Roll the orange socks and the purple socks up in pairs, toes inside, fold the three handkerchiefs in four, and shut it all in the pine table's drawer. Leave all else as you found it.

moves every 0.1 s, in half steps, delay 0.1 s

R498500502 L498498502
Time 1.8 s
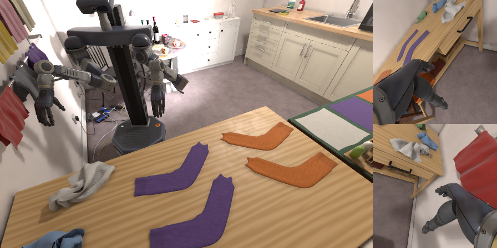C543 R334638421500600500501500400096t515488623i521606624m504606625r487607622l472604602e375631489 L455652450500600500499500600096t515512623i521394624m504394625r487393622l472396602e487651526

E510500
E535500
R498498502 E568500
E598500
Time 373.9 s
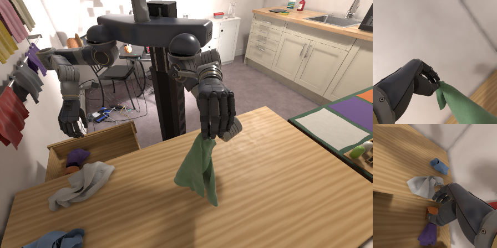C543 R386630385500600500504500400040t515519624i521574625m504575625r487575622l472577609e328583468 L511571318498571430502570571000t516458623i521445625m504446624r487449622l472447609e541625379

L447498481500510500500 B496502525
L446498482500510500500 B497502525
L446498481500510500500e487490477 B497502525
L444500479500510500500e488490477 B497502525
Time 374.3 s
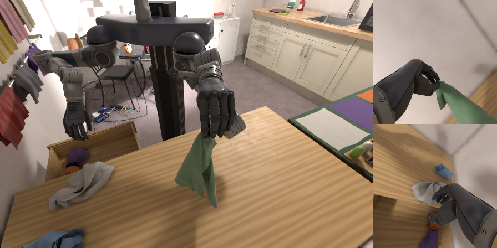C543 R393630381500600500512500401040t515519624i521574625m504575625r487575622l472577609e330583459 L511570318498571429501571571000t516458623i521445625m504446624r487449622l472447609e544623381

L445498480498510501500 B497502525
L445498483498510501500 B497502525
L445498482500510500500 B496502525
L445498481500510500500 B496502525
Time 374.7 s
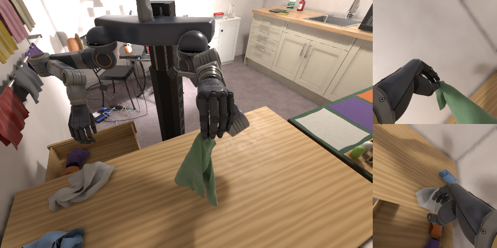C543 R400630377500600500519500402040t515519624i521574625m504575625r487575622l472577609e331583450 L510570318498570429501571570000t516458623i521445625m504446624r487449622l472447609e548621383

L446498480500512500500 B496502525
L445500481500512500500 B497502525
L445500480500510500500e483490477 B497502525
L445498479498510500500e484488478 B497503525
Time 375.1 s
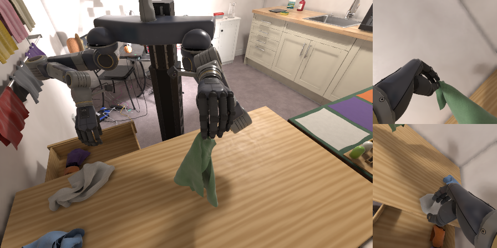C543 R408630374500600500527500404040t515519624i521574625m504575625r487575622l472577609e334583441 L510570318498571430502571571000t516458623i521445625m504446624r487449622l472447609e551619386

L445498483498510500500e482490477 B497503525
L447498483500510500500e481492476 B497502525
L447500482500510502500e479492478 B496502525
L446498481500510500500 B496502525
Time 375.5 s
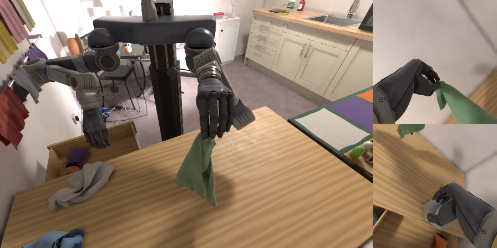C543 R417630371500600500534500406040t515519624i521574625m504575625r487575622l472577609e337583432 L510570318498571429502571571000t516458623i521445625m504446624r487449622l472447609e554617388

L446498482498510500500 B497502524
L447498481498510500500 B497502524
L447500480500510500500 B497502524
L450498483500510500500 B497502524
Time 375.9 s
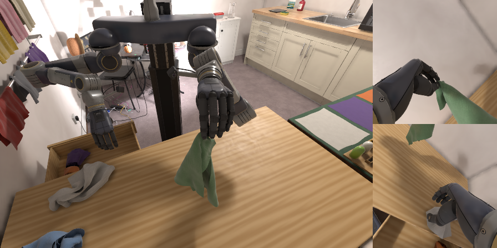C543 R424630369500600500541500409040t515519624i521574625m504575625r487575622l472577609e341583424 L510570318498571429502571570000t516458623i521445625m504446624r487449622l472447609e556615391

L450498484500510500500 B497502523
L450498483500510500500e484488480 B497502523
L451498483500510502500e485488480 B497502522
L451500484498508502500e481492481 B497502522
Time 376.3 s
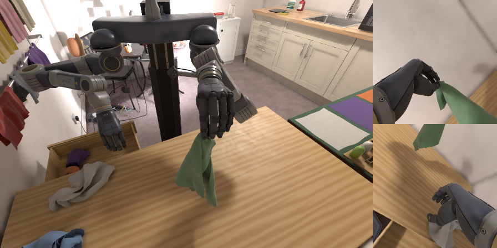C543 R432630368500600500548500412040t515519624i521574625m504575625r487575622l472577609e345583417 L510570318498571429502571571000t516458623i521445625m504446624r487449622l472447609e558613394

L451500483498508500500 B497502522
L453498484500510500500 B497502522
L455498486500510500500 B497502521
L455498485500508500500 B497501521
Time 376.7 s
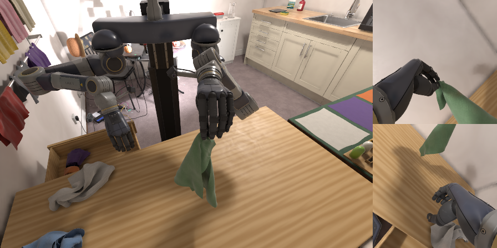C543 R440630367500600500553500415040t515519624i521574625m504575625r487575622l472577609e349583410 L510571318498571429502571571000t516458623i521445625m504446624r487449622l472447609e559611398

L455498486500508500500 B497501521
L456498485498508500500 B497502520
L458498485498508500500 B498502519
L460500487500508500500 B498502519
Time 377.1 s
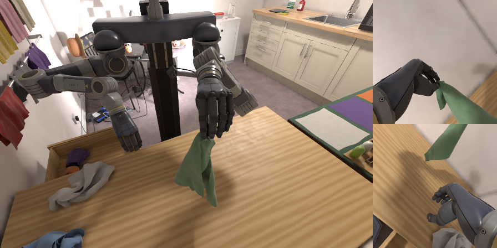C543 R447630367500600500559500419040t515519624i521574625m504575625r487575622l472577609e354583404 L510570318498571429502571571000t516458623i521445625m504446624r487449622l472447609e559609401

L462500486500508500500e487488485 B498502519
L460498487500508502500e486488487 B497501518
L461498489500506502500e483490486 B497501517
L461498491500506500500 B498501517
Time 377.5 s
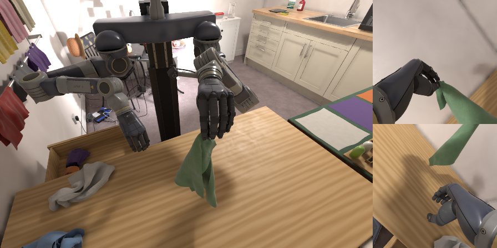C543 R453630367500600500563500423040t515519624i521574625m504575625r487575622l472577609e358583399 L510571318498571429502571571000t516458623i521445625m504446624r487449622l472447609e560607404

L466498489500506500500 B498502516
L468500487500506500500 B498502515
L470500489498506499500 B498501515
L471498492498506499500 B498501515
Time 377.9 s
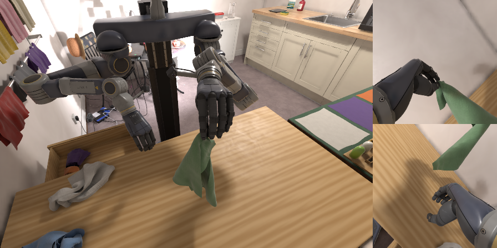C543 R459630368500600500567500426040t515519624i521574625m504575625r487575622l472577609e362583395 L510571318498571430502570571000t516458623i521445625m504446624r487449622l472447609e560605406

L469498491500506500500 B498501514
L469498492500506500500 B498501513
L473498493499506502500 B498501513
L475498492499506502500 B499501512
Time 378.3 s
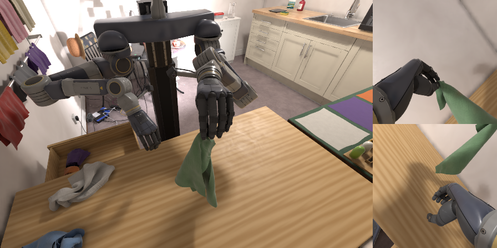C543 R463630368500600500570500429040t515519624i521574625m504575625r487575622l472577609e366583391 L510571318498571429502571571000t516458623i521445625m504446624r487449622l472447609e559604409

L477498492500504500500 B499501511
L479500494500504500500 B499501510
L481498495500504500500e496492494 B498501510
L480498497498504499500e495488492 B498501509
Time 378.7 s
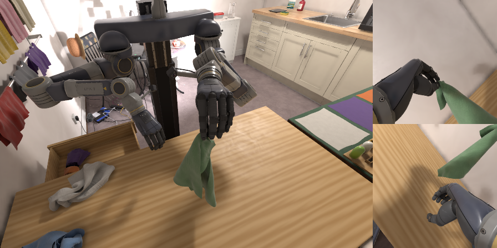C543 R467630369500600500573500431040t515519624i521574625m504575625r487575622l472577609e369583388 L510571318498571429502571571000t516458623i521445625m504446624r487449622l472447609e559604410

L482498497498504499500 B499501509
L484498496 B499501508
L487498495500502500500 B499500507
L486498497500502500500 B499500506
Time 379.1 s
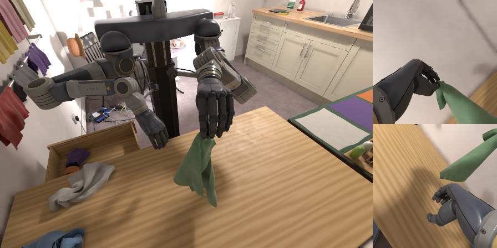C543 R470630370500600500574500433040t515519624i521574625m504575625r487575622l472577609e371583386 L510570318498570429502571570000t516458623i521445625m504446624r487449622l472447609e560602412

L487498499500502500500 B500501505
L491498501500502500500 B500501505
L494498499 B499500504
L496498500499502502500 B499500504
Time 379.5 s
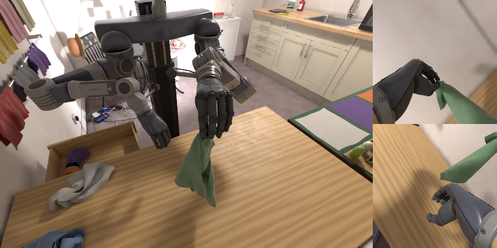C543 R472630370500600500576500434040t515519624i521574625m504575625r487575622l472577609e373583385 L510570318498571429502571571000t516458623i521445625m504446624r487449622l472447609e559601413

L495498502
L497498503 B500500502
L497500501
hold
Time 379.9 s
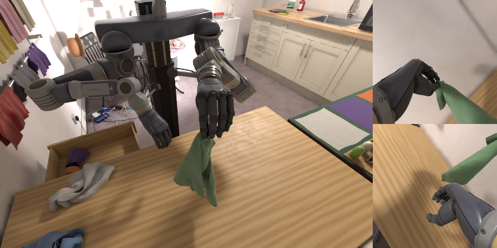C543 R473630370500600500576500435040t515519624i521574625m504575625r487575622l472577609e374583384 L510570318498571429501571570000t516458623i521445625m504446624r487449622l472447609e559601414

hold
hold
hold
hold
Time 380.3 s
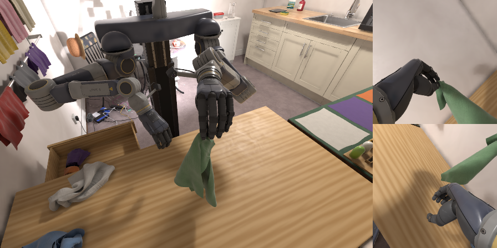C543 R473630370500600500576500435040t515519624i521574625m504575625r487575622l472577609e374583384 L510571318498571429501571571000t516458623i521445625m504446624r487449622l472447609e559601414

hold
hold
hold
hold
hold
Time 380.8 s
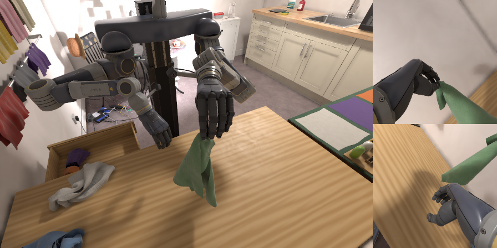C543 R473630370500600500576500435040t515519624i521574625m504575625r487575622l472577609e374583384 L510571318498571429501571571000t516458623i521445625m504446624r487449622l472447609e559601414

hold
hold
hold
hold
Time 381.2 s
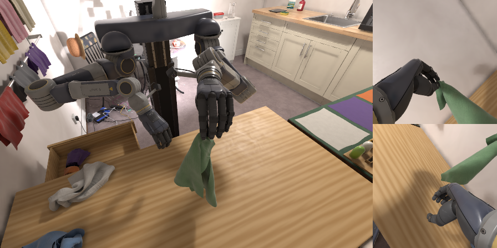C543 R473630370500600500576500435040t515519624i521574625m504575625r487575622l472577609e374583384 L510571318498571429501571571000t516458623i521445625m504446624r487449622l472447609e559601414

R485498494i500501500 L516508463
R471498483 L529520425503500499500
R462500477 L531526420504500500500
R464500477t500499500i500501500m500501500r500501500l500501500 L529528430
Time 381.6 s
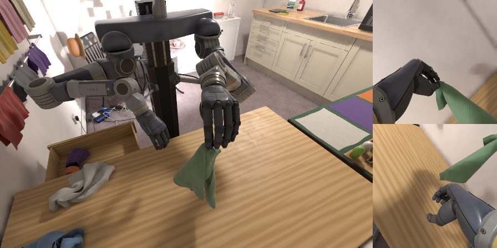C543 R470630368500600500576500435040t515519624i521575625m504575625r487575622l472577609e370583388 L513573310498571430502570571000t516458623i521445625m504446624r487449622l472447609e558600412

R465498480 L525528443502498501500
R468496484e479492532 L521528457503498499500e491486491
R470498484 L515532472503500499500
R471500483t500499500i500501500m500501500 L511534485503500499500
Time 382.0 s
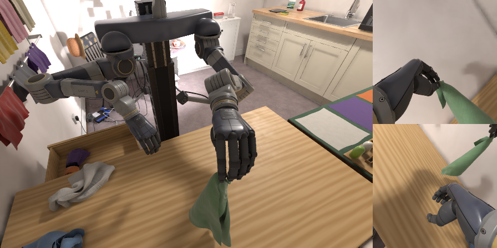C543 R462630363500600500576500435042t515518624i521575625m504575625r487576622l472578609e364582396 L518580296499573432501568573000t516458623i521445625m504446624r487449622l472447609e555597410

R474498484 L505536502506498501500
R477498488r500501500l500501500 L503538519508498501500
R480498491 L503540538509498500500
R485498494t500499500 L504542554511496500500
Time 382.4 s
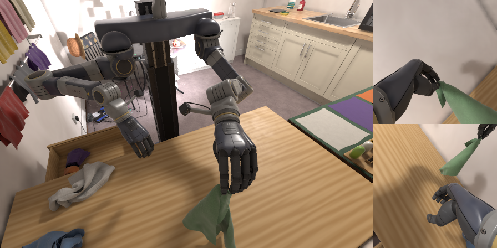C543 R456630359500600500576500435043t515518624i521576625m504576625r487576622l472578609e361582402 L519588295499576436501564576000t516458623i521445625m504446624r487449622l472447609e555600411

R491498496499502502500 L505544568511498500500
R495498498 L505548577511498500500e527544538
L504550585511498500500e527546543
R499500502 L503550591511498500500e523550547
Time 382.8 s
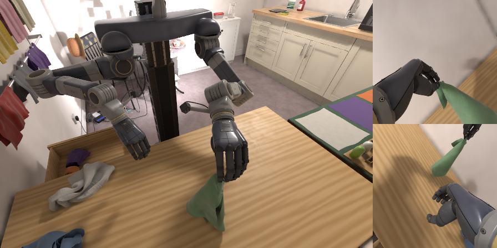C543 R453630358500600500576500435044t515517624i521576625m504576625r487577622l472579609e360582404 L520598309501581442499558581000t516458623i521445625m504446624r487449622l472447609e560609418

L505550592513498501500
L505550592513498501500
L504552589512498499500
L505550583512498499500
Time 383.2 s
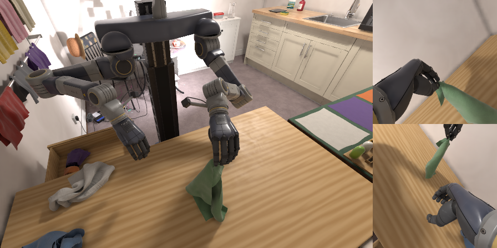C543 R453630358500600500576500435044t515517624i521576625m504576625r487577622l472579609e360582404 L521610329501586448497552586000t516458623i521445625m504446624r487449622l472447609e564621429

L503550578513498501500e503538552
L502550573513498501500e501536553
L503550571511498500500e495538557
L503550571511500500500
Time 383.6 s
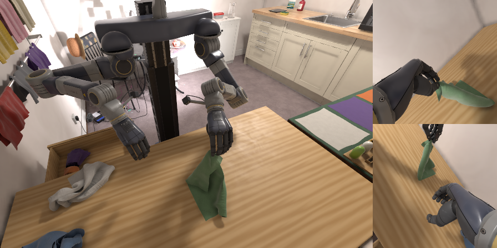C543 R453630358500600500576500435044t515517624i521576625m504576625r487577622l472579609e360582404 L522621346502589455496545589000t516458623i521445625m504446624r487449622l472447609e564631442

R501498503 L502550573513500501500
L502550573513498501500
L505550572512498499500
L503550571511500500500e457536582
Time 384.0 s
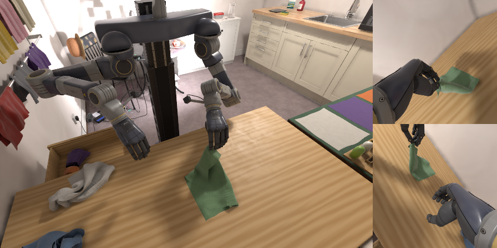C543 R453630358500600500576500435044t515517624i521576625m504576625r487577622l472579609e360582404 L523633362502593463495537593000t516458623i521445625m504446624r487449622l472447609e560640457

L502544564511500500500
L503538556509500500500
L502536549509498500500
L502528540506498501500
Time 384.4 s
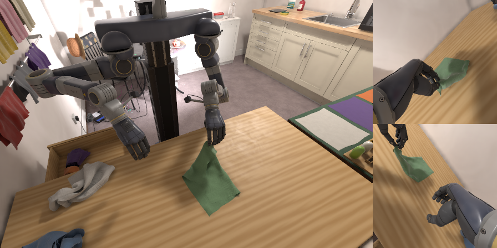C543 R453630358500600500576500435044t515517624i521576625m504576625r487577622l472579609e361582404 L523643376502595469494531595000t516458623i521445625m504446624r487449622l472447609e547648474

L501520531
L504518530504500500500
L503524532506500501500
L502526536506500501500e573472528
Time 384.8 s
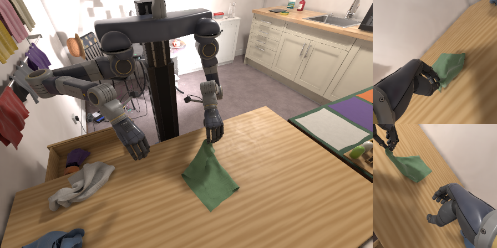C543 R453630358500600500576500435044t515517624i521576625m504576625r487577622l472579609e361582404 L523648383502596473494527596000t516458623i521445625m504446624r487449622l472447609e545648484

L501534553506500501500e582460541
L501542562508498501500e572456550
L504528541
L500508515504500502500
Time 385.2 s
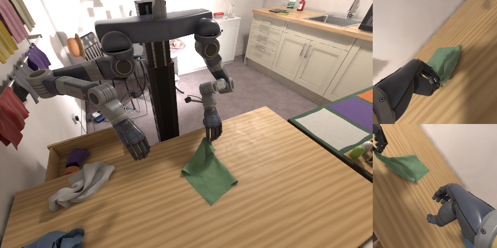C543 R453630358500600500576500435044t515517624i521576625m504576625r487577622l472579609e361582404 L524655394502597478493523597000t516458623i521445625m504446624r487449622l472447609e561640492

L499500502
hold
hold
R526506492498502499500t500501500
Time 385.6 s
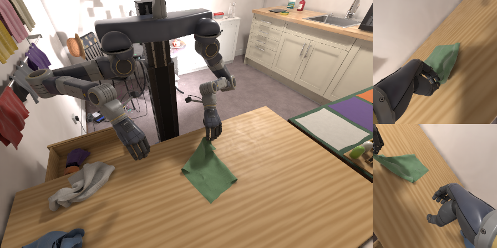C543 R453630358500600500576500435044t515517624i521576625m504576625r487577622l472579609e361582404 L524657395501598479492521598000t516458623i521445625m504446624r487449622l472447609e563639494

R550516481499504497500r500499500l500499500e536508439
R566522475501504498500t501506500i500497500m500499500e547508424
R574522472498504499500t500502500i500498500m500498500r500498500l500498500
R579522470498504499500t500504500i500498500
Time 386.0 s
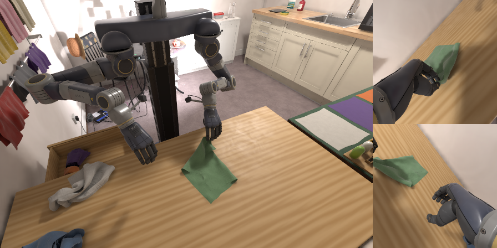C543 R462633354500600500574500433042t515519624i521576625m504576625r487576622l472578609e367584393 L524656395501598479493521598000t516458623i521445625m504446624r487449622l472447609e562639494

R583522467498506499500t500499500m501500500r500498500
R588524465m500499500l500499500
R590526465498504499500t500500499l500498500e587518438
R588526465498506499500t500505500i500498500r500499500e587514447
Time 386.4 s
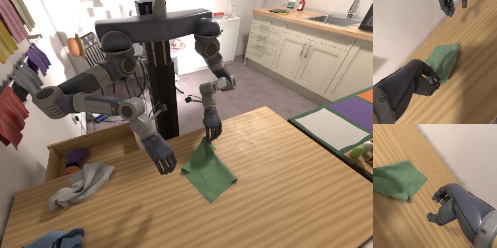C543 R480639346501600499572499431039t515520624i521574625m504575625r487574622l472577609e383589376 L524656395501598479493521598000t516458623i521445625m504446624r487449622l472447609e563639494

R586526464496506498500t500501500m500498500r500498500e585516457
R583526467t500503500m500499500e585518466
R580526468499504497500t500499500i500499500m500498500l500499500e582516473
R572526471499506497500t500504500i500498500m500499500
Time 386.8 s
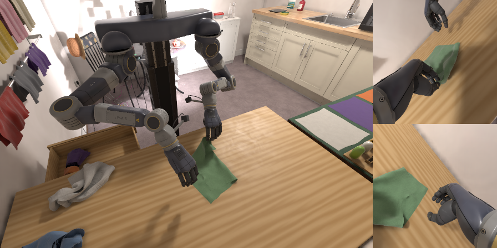C543 R499645337501600498569499428035t515523624i521572625m504573625r487573622l472575609e402592366 L524657395501598479493521598000t516458623i521445625m504446624r487449622l472447609e563639494

R564528474t500500501m500498500r500499500l500498500
R554526476496504498500t500503500i500498500m500499500
R545526483496506498500t500499500i501500500r500498500l500498500
R529526489i500499500m500499500
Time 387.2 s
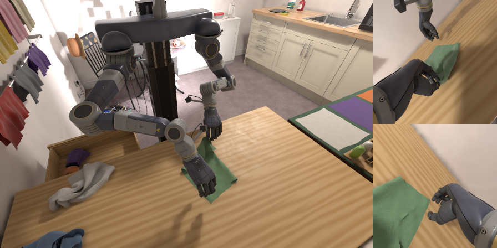C543 R514652331501600498567498426031t515524625i521570625m504571625r487572622l472573609e417595363 L524657395501598479493521598000t516458623i521445625m504446624r487449622l472447609e563639494

R518524493499504497500
R508524497e513510501
R500526500e505508502
R497526501i500501500
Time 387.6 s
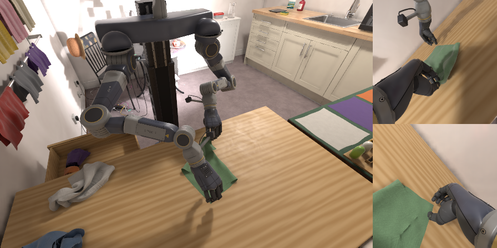C543 R519658329502600497565497424031t515524624i521569625m504570625r487570622l472572609e423598363 L524657395501598479493521598000t516458623i521445625m504446624r487449622l472447609e563639494

R499526502
R499526502
R499520502
R499512502
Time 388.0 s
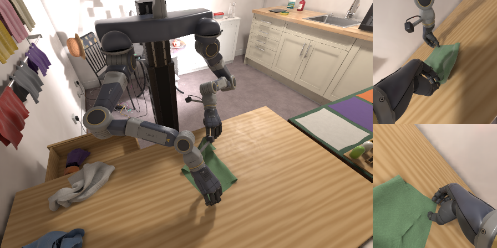C543 R519664329502600497565496424031t515524624i521570625m504570625r487570622l472572609e423601364 L524657395501598479493521598000t516458623i521445625m504446624r487449622l472447609e563639494

hold
hold
hold
Rt501502500i500499500r500495500l500495500
Rt501507499i500497500m500498500
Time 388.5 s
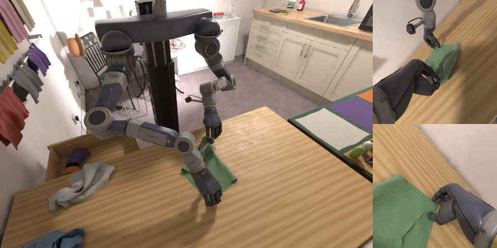C543 R519665329502600497565496424032t515524624i521570625m504570625r487570622l472572609e424602364 L524656395501598479493521598000t516458623i521445625m504446624r487449622l472447609e563639494

Rt501511498i500495499m500497499
Rt501511498i500495499r500498500l500498500
Rt501508498i500495499m500497499r500498500l500498500
Rt500505499r500498500l500498500
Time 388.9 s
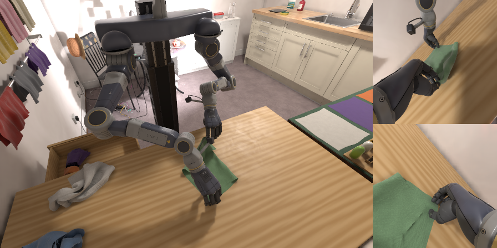C543 R519665329502600497565497424019t515532623i521566625m504568624r487565622l472567609e424602364 L524657395501598479493521598000t516458623i521445625m504446624r487449622l472447609e563639494

Rm500498500r500498500l501498500
Rt500503500i500498500m500498500r500498500l501498500
Ri500498500m500498500r500498500l500498500
Rt500503500i500498500m500498500r500498500l500498500
Ri500498499m500498500r500498500l500498500
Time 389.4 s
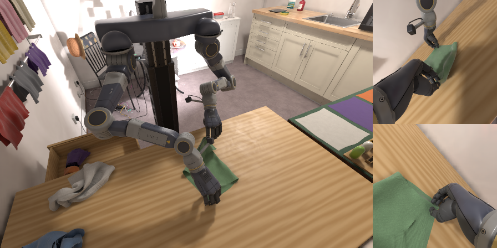C543 R519665329502600497565496424010t516538622i521562624m504565624r487562622l473564609e424602364 L524656395501598479493521598000t516458623i521445625m504446624r487449622l472447609e563639494

Rt500503499i500498499m500498500r500498500l500498500
Ri500498500m500498500r500498500l500498500
hold
Rm500499500r500499500l500499500
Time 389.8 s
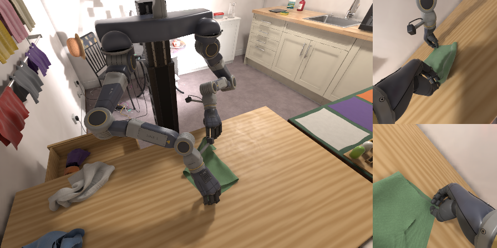C543 R519665329502600497565496424005t516540621i521559624m504562624r487559622l472562609e424602364 L524657395501598479493521598000t516458623i521445625m504446624r487449622l472447609e563639494

Rt500501500i500498500m500499500r500499500l500499500
Rl500499500
Rt500502500m500499500r500499500l500499500
Rm500499500r500499500l500499500
Ri500498500m500498500r500499500l500499500
Rt500502500r500499500l500499500
Rr500499500l500499500
Rt500503499i500497499m500499500r500498500l500498500
Rt500503499m500499500
hold
Rm500499500
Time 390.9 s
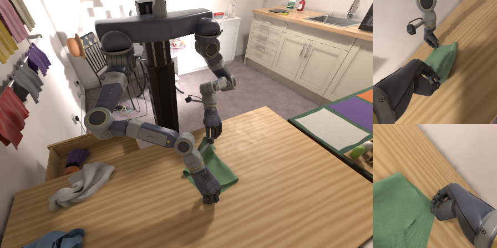C543 R519665329502600497565496424000t516543621i521557624m504558624r487555622l472557609e424602364 L524656395501598479493521598000t516458623i521445625m504446624r487449622l472447609e563639494

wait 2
R499488502
R499478502
R497472501m500499500r500499500
R499472502l500499500
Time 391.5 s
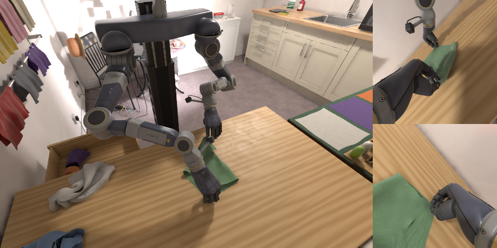C543 R519663329502600497565496424000t516543621i521557624m504558624r487555622l472557609e423601364 L524657395501598479493521598000t516458623i521445625m504446624r487449622l472447609e563639494

R499472502e499480493
R499474502t500503500i500497500
R497482501
Rt500503499i500497499m500499500
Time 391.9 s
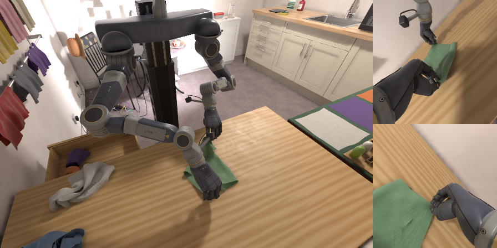C543 R519657329502600497565496424000t516543622i521557624m504557624r487555622l472556609e423598363 L524657395501598479493521598000t516458623i521445625m504446624r487449622l472447609e563639494

Rt500504499i500496499m500498500r500498500l500499500
Rl500498500
hold
Rt500505498i499495498m500498499
Rr500499500
R504488500498500499500 L504488502498500499500
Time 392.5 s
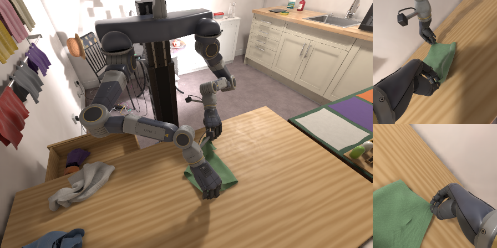C543 R519656329502600497565496424000t516543622i521556625m504557625r487553622l472555609e423597363 L524656395501598479493521598000t516458623i521445625m504446624r487449622l472447609e563639494

R513470499495500496500 L513470501496500498500
R518456499493500495500 L517458501496500498500
R519454497492498494500 L520454500496500500500
R519454497492498494500m500499500 L520454500496500500500
